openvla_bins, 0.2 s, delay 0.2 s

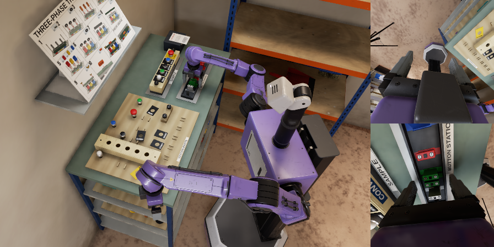R 41 -235 1845, -3 59 81, 94 29 -18, 82. L -105 275 1130, -3 59 81, -18 -80 58, 94. Base. Camera 1397, 3 -59 -81

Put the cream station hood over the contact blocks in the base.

122 124 107 128 123 121 232 128 128 128 128 128 128 255 128 128 128
